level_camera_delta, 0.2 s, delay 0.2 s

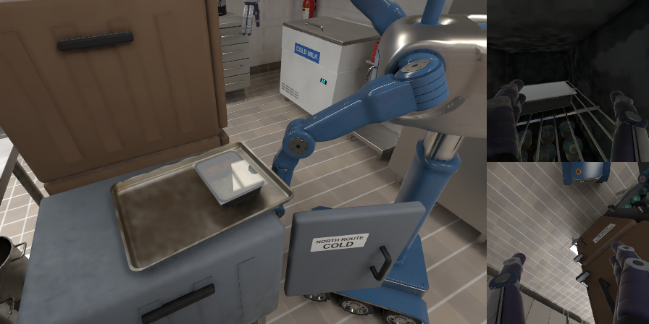R 29 255 1230, -2 100 1, -34 0 -94, 126, tips 0 -75 146, 12 74 147, -12 74 147. L -141 736 628, -97 -12 -19, -21 11 97, 126, tips 0 75 145, 12 -74 146, -12 -74 146. Camera 1466, -2 63 78, 100 4 0

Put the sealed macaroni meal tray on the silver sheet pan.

R501500500500500500500 L475503491501499499500t500500500i500500500m500500500
